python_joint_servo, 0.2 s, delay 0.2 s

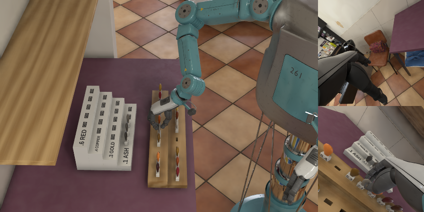R joints 30 68 -71 115 10 -76 112, 368 -404 93, 5 -5 -100, 70 -71 7, 8, tips 15 35 124, 24 57 126, 6 58 125. L joints 27 33 -36 140 19 -109 51, 373 169 269, 0 0 -100, -100 0 0, 96, tips 15 12 123, 21 -106 124, 4 -106 125. Torso joints 480. Base. Camera 1169 433 1247, -51 -54 -67, -72 69 0
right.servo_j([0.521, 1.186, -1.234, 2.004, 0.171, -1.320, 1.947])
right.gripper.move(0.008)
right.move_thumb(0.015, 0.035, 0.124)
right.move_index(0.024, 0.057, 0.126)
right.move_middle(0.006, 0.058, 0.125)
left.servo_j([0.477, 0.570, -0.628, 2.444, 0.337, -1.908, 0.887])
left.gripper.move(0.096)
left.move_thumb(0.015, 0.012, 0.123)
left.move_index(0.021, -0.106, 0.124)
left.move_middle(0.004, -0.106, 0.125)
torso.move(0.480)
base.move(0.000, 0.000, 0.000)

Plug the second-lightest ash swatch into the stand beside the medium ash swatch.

right.servo_j([0.546, 1.246, -1.202, 2.070, 0.229, -1.339, 1.913])
right.gripper.move(0.000)
right.move_thumb(0.017, 0.051, 0.118)
right.move_index(0.022, 0.049, 0.122)
right.move_middle(0.006, 0.051, 0.122)
